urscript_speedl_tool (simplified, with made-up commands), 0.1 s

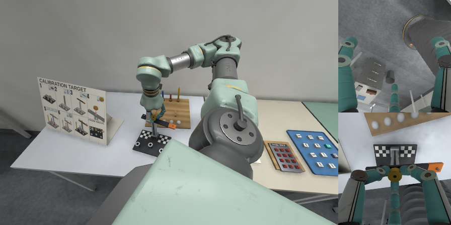R -72 458 378, -4 100 1, 68 3 -73, 22, tips 0 -18 146, 16 10 146, -16 10 146. L -429 216 -140, 0 100 0, 52 0 86, 142, tips 0 82 147, 71 -41 147, -71 -41 147. Base. Head -59 48. Camera 646, 0 75 67, 100 0 0

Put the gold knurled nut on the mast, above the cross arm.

right: speedl(in_tool([0.000, 0.000, 0.000, 0.00, 0.00, 0.00]), a=5)
right: rq_move(243)
right: set_thumb([0.000, 0.000, 0.000])
right: set_index([0.000, 0.000, 0.000])
right: set_middle([0.000, 0.000, 0.000])
left: speedl(in_tool([0.000, 0.000, 0.000, 0.00, 0.00, 0.00]), a=5)
left: rq_move(0)
left: set_thumb([0.000, 0.000, 0.000])
left: set_index([0.000, 0.000, 0.000])
left: set_middle([0.000, 0.000, 0.000])
set_base([0.000, 0.000, 0.00])
set_head([0.00, 0.00])
